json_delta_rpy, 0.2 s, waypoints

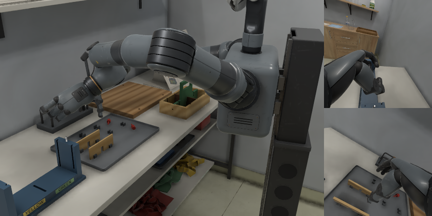R 624 52 154, 6 16 -99, 97 -25 1, 78, tips 17 0 125, 28 93 125, 6 95 125, -13 41 67. L 605 323 273, 76 -6 -64, -7 -100 1, 18, tips 17 -22 108, 26 -70 109, 6 -44 75, -13 -40 67. Base. Camera 14 1125 708, 26 -87 -41, -96 -29 1

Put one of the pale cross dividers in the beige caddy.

{"right": {"position": {"x": -1.1, "y": -4.9, "z": -13.6}, "rotation": {"roll": 0.3, "pitch": 0.0, "yaw": 0.2}, "grip": 0.84, "thumb": {"thumb_x": 0.0, "thumb_y": -9.0, "thumb_z": -2.0}, "index": {"index_x": -0.2, "index_y": -6.3, "index_z": 0.0}, "middle": {"middle_x": 0.0, "middle_y": -7.7, "middle_z": 0.0}, "ring": {"ring_x": 0.1, "ring_y": 0.0, "ring_z": -0.1}}, "left": {"rotation": {"roll": 0.4, "pitch": 0.2, "yaw": 0.6}, "thumb": {"thumb_x": 0.6, "thumb_y": -1.0, "thumb_z": -1.1}, "index": {"index_x": -0.3, "index_y": -0.2, "index_z": 0.1}, "middle": {"middle_x": 0.0, "middle_y": 0.0, "middle_z": 0.1}, "ring": {"ring_x": 0.0, "ring_y": 0.0, "ring_z": 0.5}}}
